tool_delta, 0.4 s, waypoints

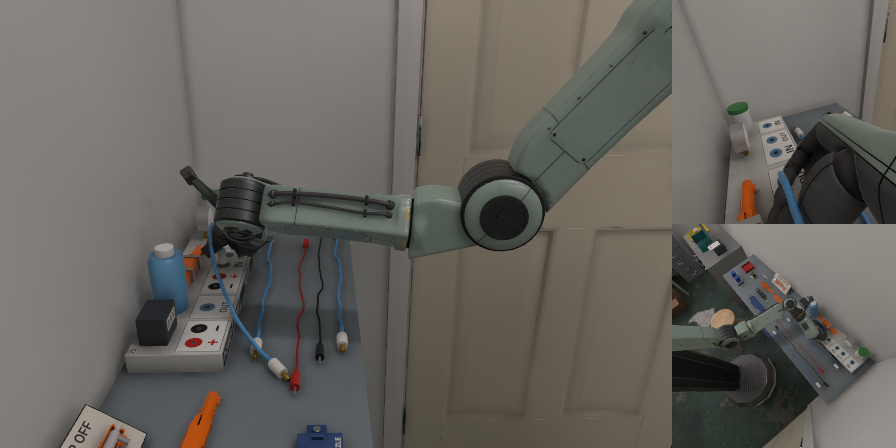R -216 407 897, -59 72 35, 51 0 86, 0, tips 24 45 128, 25 63 130, 8 53 79, -13 49 71. Base. Camera 467, 0 37 93, 100 0 0

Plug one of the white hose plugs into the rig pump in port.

R483501515500498500500t502522487i504479486m500501497r500503496 B500500500
